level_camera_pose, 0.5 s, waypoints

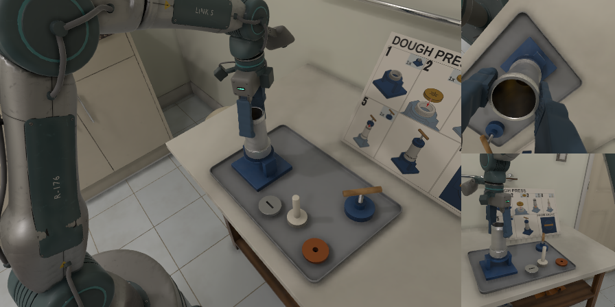R -22 510 632, 0 100 1, 42 -1 91, 60. Camera 676, -13 70 70, 98 18 0
R494627408500600501542499591060

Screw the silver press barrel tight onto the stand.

R499628401500600499600500494050
